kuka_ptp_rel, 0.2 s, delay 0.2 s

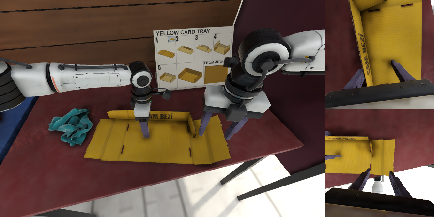R joints 112 45 -107 123 -78 80 -95, 366 -164 133, 1 1 -100, -17 -98 -1, 70. L joints 87 20 -101 88 88 -78 -24, 475 65 15, 0 0 -100, -100 3 0, 84. Torso joints 330. Base. Head 0 49. Camera 147 -1 497, 66 0 -75, 0 -100 0

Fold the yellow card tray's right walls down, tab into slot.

R: PTP_REL {A1 -0.65, A2 7.28, A3 -1.37, A4 0.06, A5 -2.58, A6 1.06, A7 -9.18}
R: GRIP(63.3)
L: PTP_REL {A1 -0.05, A2 0.03, A3 -0.01, A4 -0.03, A5 -0.01, A6 0.05, A7 -0.06}
L: GRIP(83.6)
